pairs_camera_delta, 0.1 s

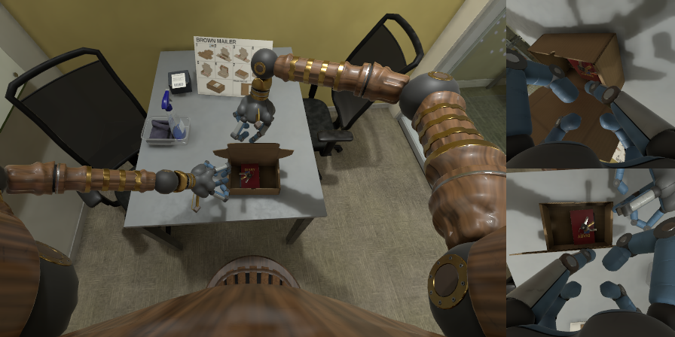R -6 -113 871, -14 68 72, -70 -59 41, 16, tips 0 -2 179, 34 0 132, 0 34 132, -34 0 132. L -119 50 989, 61 2 79, -61 65 46, 15, tips 0 0 179, 35 0 132, 0 -34 132, -34 0 132. Base. Head 0 62. Camera 1005, 0 -47 -88

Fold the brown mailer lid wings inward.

R: position x=+2 y=+0 z=+1 grip=+2 thumb thumb_x=+0 thumb_y=-2 thumb_z=+1 index index_x=+0 index_y=+0 index_z=+0 middle middle_x=+0 middle_y=+0 middle_z=+0 ring ring_x=+0 ring_y=+0 ring_z=+1 | L: position x=+1 y=+0 z=+0 grip=-1 index index_x=+0 index_y=+0 index_z=+0 middle middle_x=+0 middle_y=+0 middle_z=+0 ring ring_x=+0 ring_y=+0 ring_z=+0 | base forward=+0 left=+0 turn_left=+0.0
